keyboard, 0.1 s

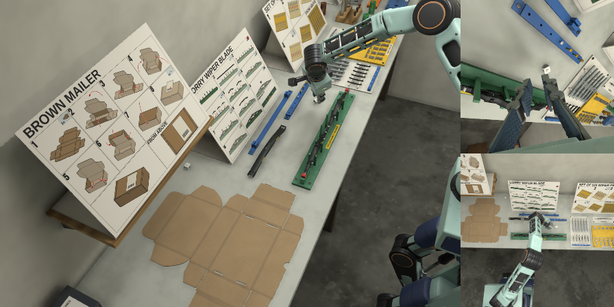R 256 988 1186, 17 88 44, -41 -34 85, 21. Base. Camera 1926, -5 73 68, 100 7 0

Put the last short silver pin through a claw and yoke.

> a8 f4 w9 i2 q4 l5
